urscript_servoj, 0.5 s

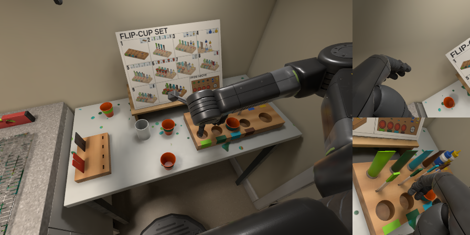R joints 92 47 -109 130 54 -102 135, 378 -236 135, -1 0 -100, 63 -78 -1, 70, tips 15 4 125, 24 89 125, 6 89 125, -10 40 66, -21 40 59. L joints 107 12 -56 61 57 -104 38, 583 92 513, 0 0 -100, -100 0 0, 96, tips 15 12 123, 21 -106 124, 4 -106 125, -13 -107 122, -28 -104 102. Torso joints 347. Base. Head -17 50. Camera 71 -24 614, 61 -19 -77, -29 -96 0
servoj([1.6136, 0.8245, -1.9036, 2.2661, 0.9420, -1.7876, 2.3555]) # right
rq_move(70) # right
set_thumb([0.015, 0.004, 0.125]) # right
set_index([0.024, 0.089, 0.125]) # right
set_middle([0.006, 0.089, 0.125]) # right
set_ring([-0.010, 0.040, 0.066]) # right
set_little([-0.021, 0.040, 0.059]) # right
servoj([1.8715, 0.2161, -0.9695, 1.0613, 0.9985, -1.8172, 0.6654]) # left
rq_move(0) # left
set_thumb([0.015, 0.012, 0.123]) # left
set_index([0.021, -0.106, 0.124]) # left
set_middle([0.004, -0.106, 0.125]) # left
set_ring([-0.013, -0.107, 0.122]) # left
set_little([-0.028, -0.104, 0.102]) # left
set_torso([0.347])
set_base([0.000, 0.000, 0.0000])
set_head([-0.2979, 0.8717])

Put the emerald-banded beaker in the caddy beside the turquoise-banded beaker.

servoj([1.5819, 0.4909, -1.8353, 1.9672, 0.9991, -1.7648, 2.3061]) # right
set_index([0.023, 0.089, 0.125]) # right
set_little([-0.022, 0.040, 0.058]) # right
servoj([1.8676, 0.2180, -0.9700, 1.0675, 0.9980, -1.8165, 0.6690]) # left
set_torso([0.349])
set_base([0.000, 0.000, 0.0002])
set_head([-0.2975, 0.8705])
